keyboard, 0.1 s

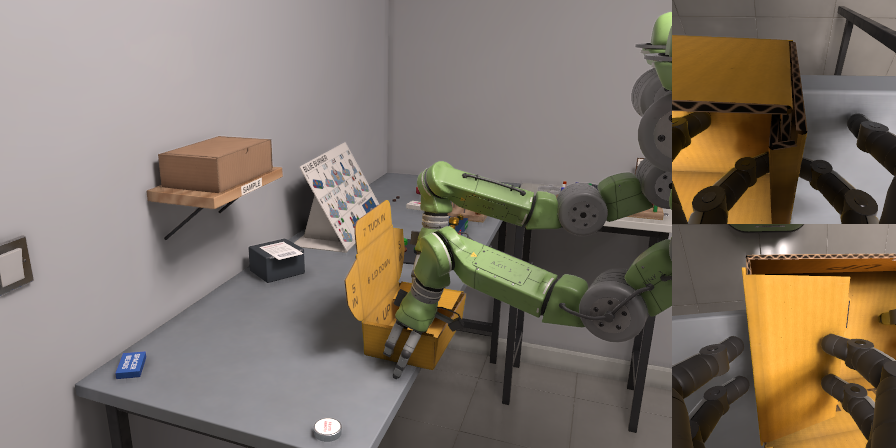R 206 590 1286, -7 98 -16, -42 -18 -89, 60, tips 18 -39 146, 18 37 146, -18 39 146, -18 -38 146. L 119 645 1099, -30 94 15, -42 1 -91, 105, tips 18 57 147, 18 -64 144, -18 -11 145, -18 10 142. Base. Camera 1525, -1 31 95, 100 2 0

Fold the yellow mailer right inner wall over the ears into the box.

R> f3 s1 i2 index 0 1 0 middle 0 0 -1 L> z2
